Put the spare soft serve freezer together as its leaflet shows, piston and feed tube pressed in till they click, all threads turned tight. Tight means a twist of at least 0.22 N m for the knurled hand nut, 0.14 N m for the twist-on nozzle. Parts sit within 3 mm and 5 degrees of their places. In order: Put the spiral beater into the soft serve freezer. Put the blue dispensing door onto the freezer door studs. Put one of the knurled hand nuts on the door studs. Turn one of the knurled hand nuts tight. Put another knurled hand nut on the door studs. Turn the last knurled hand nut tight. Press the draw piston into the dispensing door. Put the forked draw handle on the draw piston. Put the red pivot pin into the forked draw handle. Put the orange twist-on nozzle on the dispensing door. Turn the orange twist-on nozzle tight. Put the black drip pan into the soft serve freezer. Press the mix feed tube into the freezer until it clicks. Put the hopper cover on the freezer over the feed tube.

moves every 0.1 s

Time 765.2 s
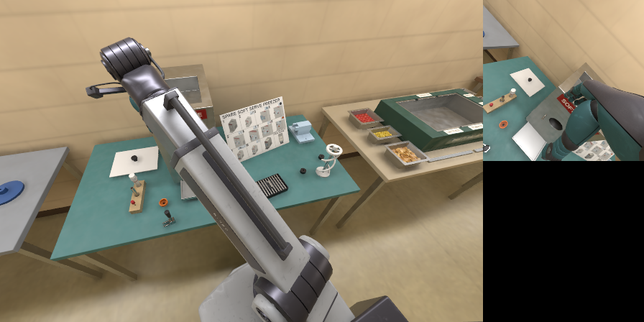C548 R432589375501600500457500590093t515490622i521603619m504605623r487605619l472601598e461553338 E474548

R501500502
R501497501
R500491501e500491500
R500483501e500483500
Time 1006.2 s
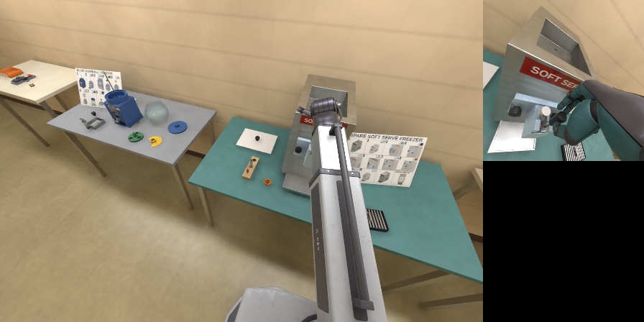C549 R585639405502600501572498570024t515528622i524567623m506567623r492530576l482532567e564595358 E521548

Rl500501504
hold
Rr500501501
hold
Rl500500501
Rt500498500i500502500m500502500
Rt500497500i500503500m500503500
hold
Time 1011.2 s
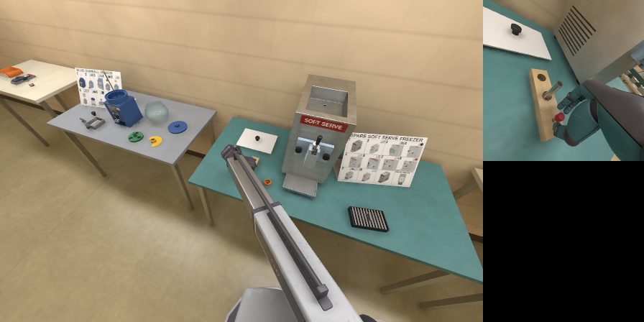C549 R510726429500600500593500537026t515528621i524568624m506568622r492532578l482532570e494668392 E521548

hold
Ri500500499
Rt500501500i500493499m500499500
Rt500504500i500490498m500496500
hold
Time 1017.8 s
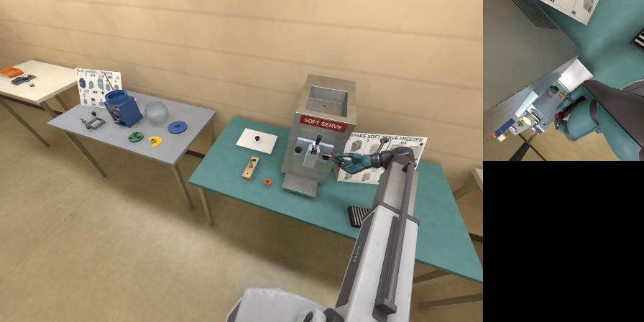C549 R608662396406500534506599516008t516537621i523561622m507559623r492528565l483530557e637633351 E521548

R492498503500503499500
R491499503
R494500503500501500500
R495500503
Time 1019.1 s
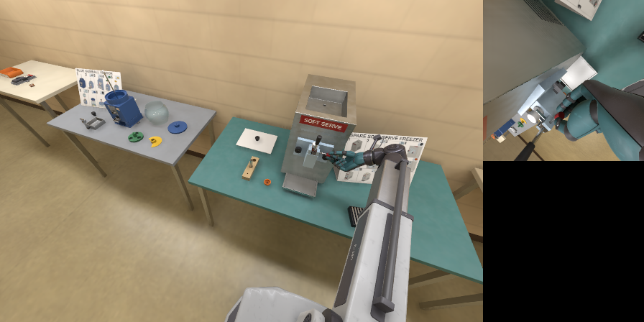C549 R602661399406501535507598516008t516537621i523561622m507559623r492528565l483530557e631632353 E521548

R496500501
R497500502
R498500501
hold
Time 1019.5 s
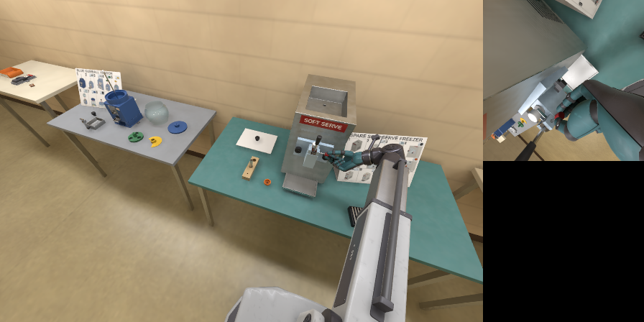C549 R601661399406501535507598516008t516537621i523561622m507559623r492528565l483530557e630632354 E521548

hold
hold
R498500501500501500500
R495500502500502500500
R493500502500502500500
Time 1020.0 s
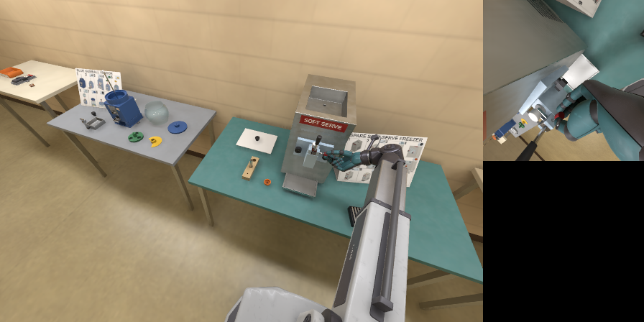C549 R599661399407501536507598516008t516537621i523561622m507559623r492528565l483530557e629632353 E521548

R494500502500502500500
R494500502
R494500503
R493500503t500509497i500499500m499490496
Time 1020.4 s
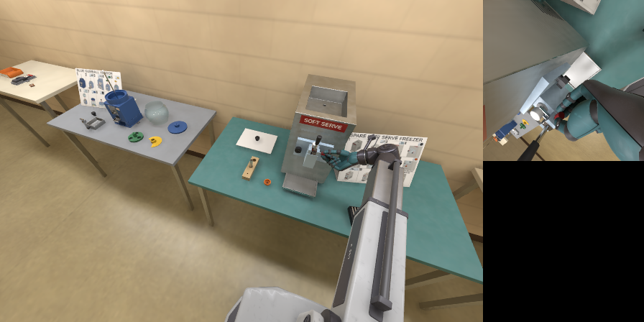C549 R597661400407501537508598516008t516537622i523561622m507559623r492528565l483530557e626632353 E521548

R494500502
R497500501
hold
hold
R499500501
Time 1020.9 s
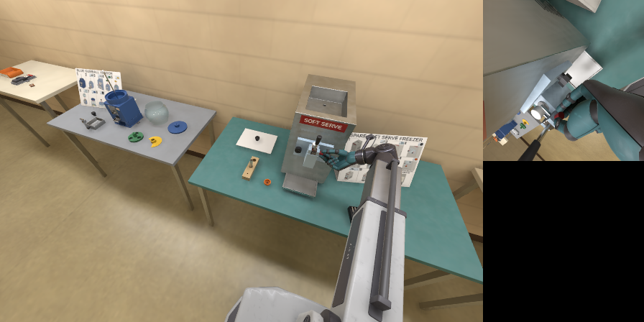C549 R595661401407501538508598516008t516536622i523561622m507558623r492528565l483530557e624632353 E521548

R497500502
hold
hold
Rt500508498m499493497l500501500
Rt500503499m500498499r500500499l500501500
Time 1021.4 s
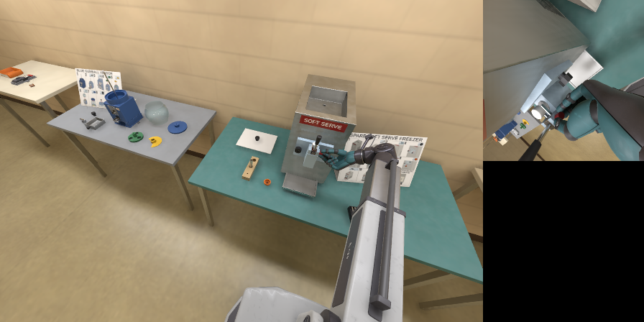C549 R594661401407501538508598516009t516536622i523561622m506558623r492528564l483531556e624632354 E521548

Rt500499500i500501500m500501500r500500501l500499500
Rr500500501l501499500
Rt500499500i500501500m500501500
Rt500499500i500502500m500501500r500500499
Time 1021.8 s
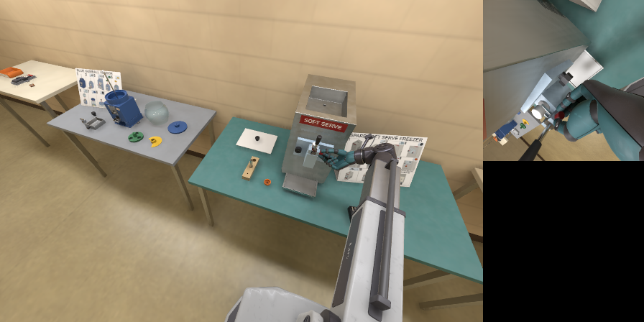C549 R594661401407501537508598516012t516534622i523562622m507560623r492528565l483530556e623632354 E521548

Rt500497500i500503500m500503500r500500499
Rt499493500i500507501m500508500r500500503l500501504
Rr500501506l500500505
Ri500504500l500501509
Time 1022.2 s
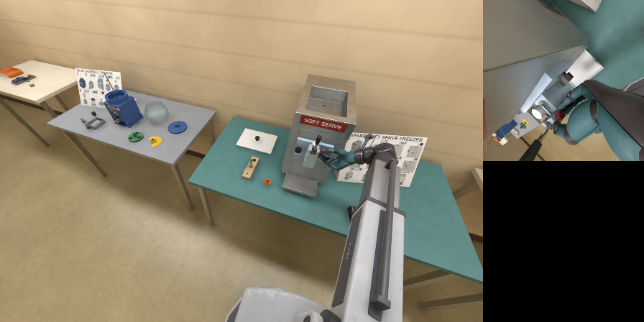C549 R594661401407501538508598516024t516529622i523568623m507567623r492529568l483530559e623632354 E521548

Ri500501500l500501506
Ri500499500r500501503
Rr499501503l500501502
Rr499501503l500501502
Rr499501503l500501502
Rr500501503l500501502
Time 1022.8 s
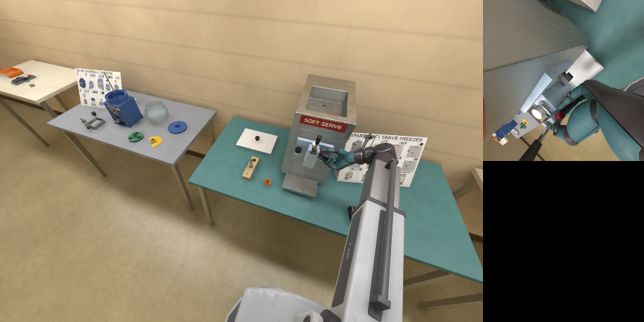C549 R594661401407501538508598516026t515527622i523568623m507568623r491531576l482532566e623632354 E521548

Rl500501502
Rl500500504
Rr500500501
R502500499
R512500495
R523500491
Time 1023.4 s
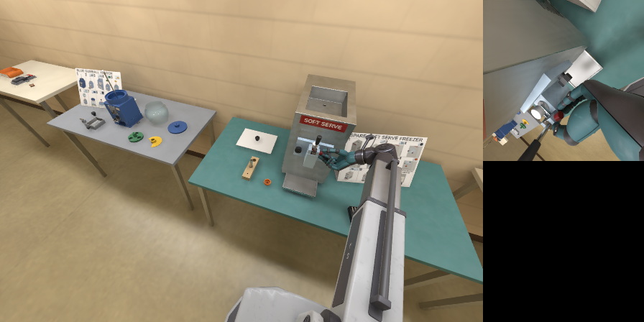C549 R595661401407501537508598516026t515527622i523568623m507568623r491531578l482532570e625632353 E521548

R528499490
R526499490
R516500494
hold
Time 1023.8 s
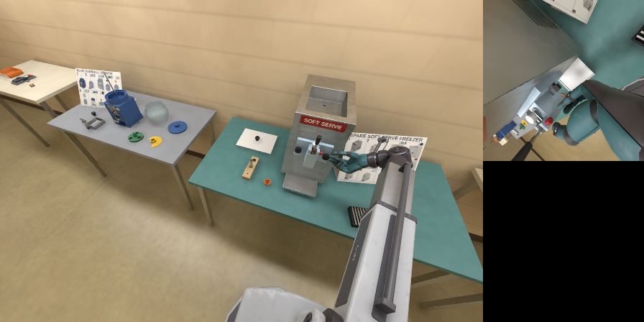C549 R606661396407501538508598516026t515527622i523568623m507568623r491531579l482532570e633632350 E521548

R501500500
hold
hold
Rt500496501i500506500m499497498
Rt499485502i498517500m499488493
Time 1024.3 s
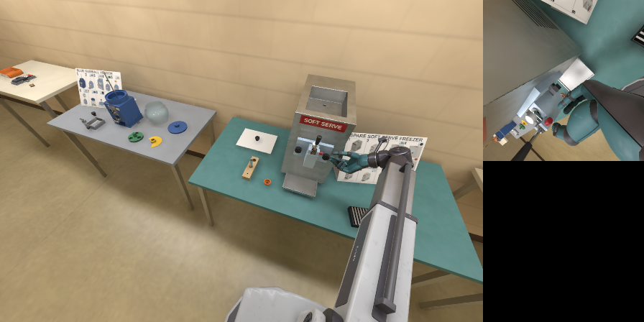C549 R606661396407501538508598516029t515525623i523572623m506566622r491531579l482532570e633632350 E521548

Rt499472502i496528498m499479481
Rt500470499i493528495m500473469
Rt500477497m502482477
Ri496508497m501492485
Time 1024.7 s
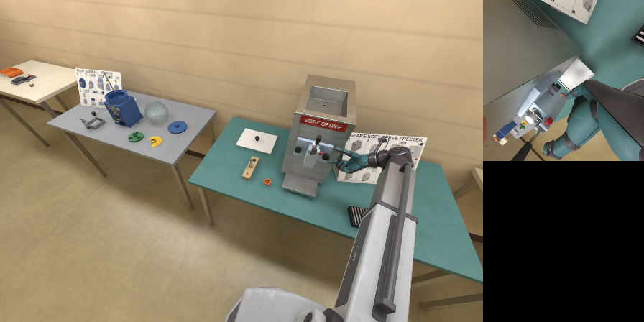C549 R606661396407501538508598516060t515495623i517601620m506539594r491531579l482532570e633632350 E521548

Rt500495499m500497492
hold
R499502499499500501500t500503500i500499500m500499498
R495508490498500504500t500507500i500495501
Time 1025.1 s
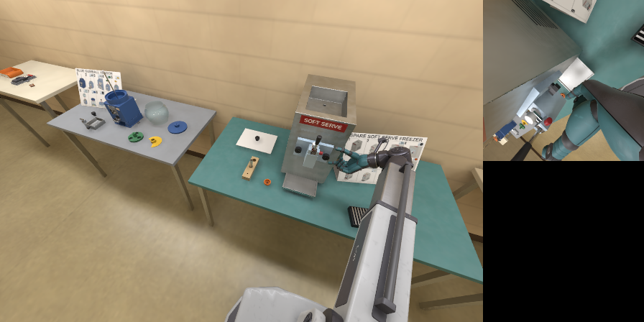C549 R605662396407500538506599515062t515492622i516602619m506536587r491531579l482532570e633632350 E521548

R488515480497500508500t500510500i500492502
R479522472496501512500t500511500i500492502
R471527469496502514500t500511500
R464528473497503513500t500511500i500497501
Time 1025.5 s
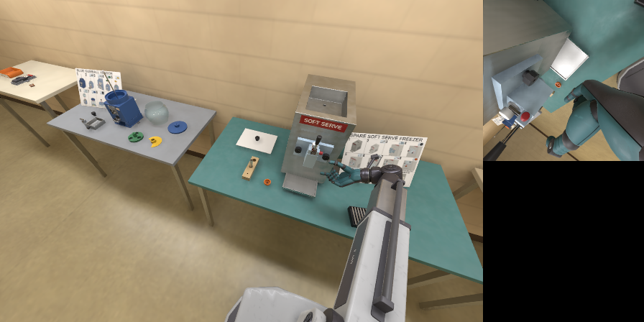C549 R595671384409486540490599510045t515505622i516593621m506536587r491531579l482532570e628643340 E521548

R458529481498503511500t500508500i500497501
R455528493500505506500t500501500i500496501
R454527504502507502500t500499500i499493501
R454525514503508497500i499492501
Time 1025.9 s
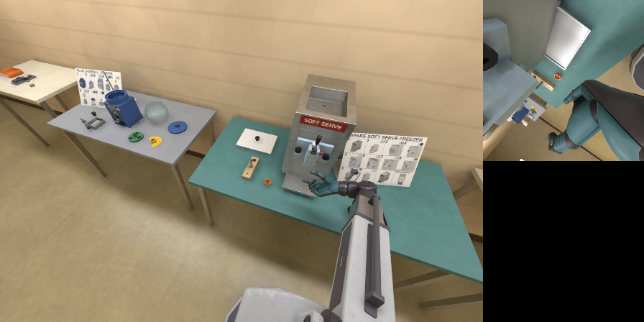C549 R576682382415479547483598513038t515509622i515587622m506536587r491531579l482532570e612656332 E521548

R456524521505508493500
R459521526506509489500t500501500
R461518529508509487500t500502500i500499500
R464515529509509486500t500502500
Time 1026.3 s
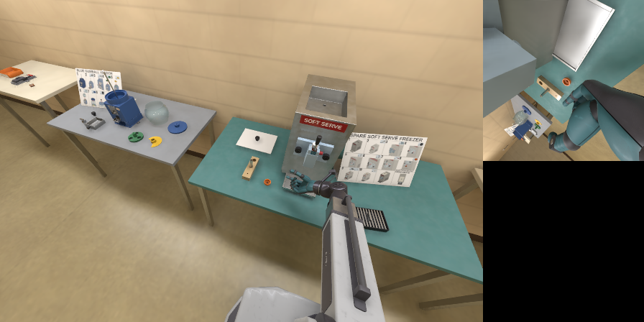C549 R559691393418486555499597524034t515510622i515583623m506536587r491531579l482532570e592662334 E521548

R468512528509508485500t500501500i500497500
R471508527509508484500t501506499i501492500m500499498r500499497l501500499
R474505525509508484500t500501500i500501500m500500499r500500499l500500501
R475503524510508485500m500501500
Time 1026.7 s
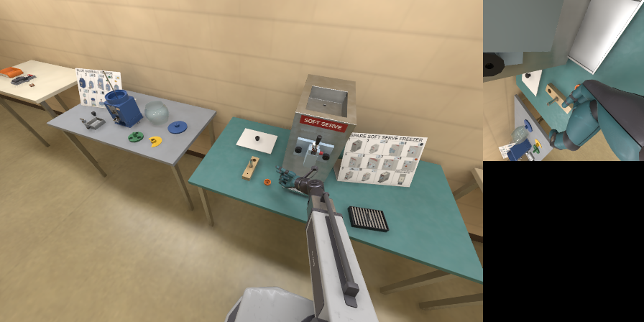C549 R547694404422495562523590536030t515514622i515580623m506536586r491531578l482532570e574663337 E521548

R476501522510507485500m500501501
R477499520510507485500m500500501
R478497519510507484500
R479495517510507484500
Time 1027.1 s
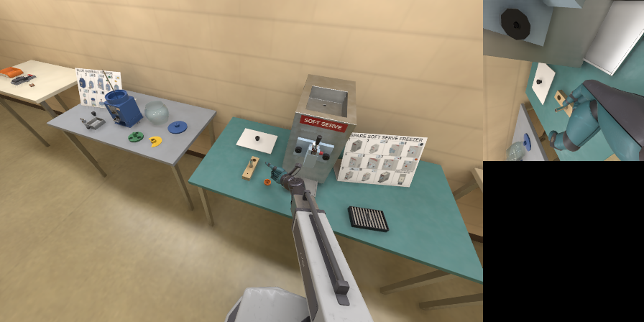C549 R537694412428502569546577545033t515512622i515583623m506536587r491531578l482532571e559664340 E521548

R480494515510507485500
R481493513510507485500
R481493512510507484500
R482493509509507484500
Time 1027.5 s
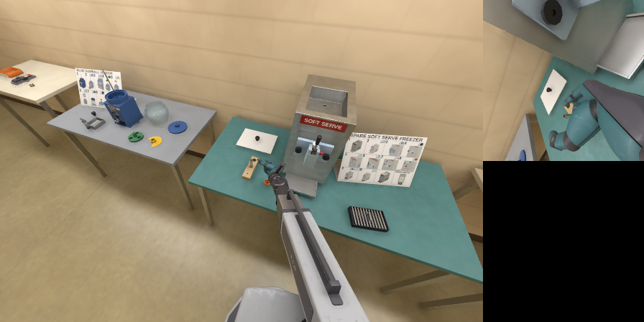C549 R529692417436507576566557550033t515512622i515583623m506536587r491531578l482532571e544665341 E521548

R484494507508508485500
R486494504507509485500
R487495502505509485500
R489499499503509484500
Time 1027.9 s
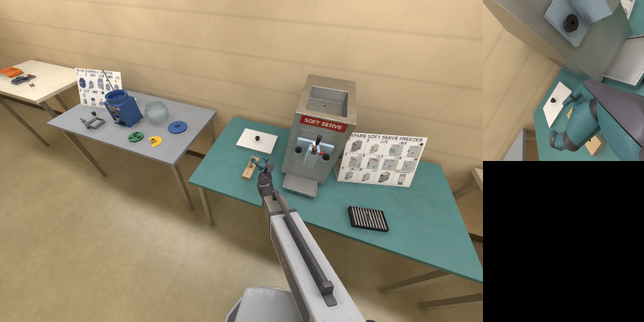C549 R523690419448514584582535545033t515512622i515583623m506536587r491531578l482532571e531667340 E521548

R492502497502509484500
R496506494500510484500
R500510492498510485500
R505516490494510485500
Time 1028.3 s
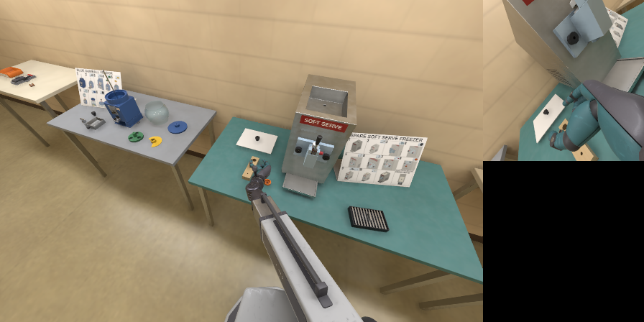C549 R522693416463523590592517534033t515512622i515583623m506536587r491531578l482532571e521669339 E521548

R509521489491510486500
R513526486489509488500
R516530484487508490500
R520534483485507491500
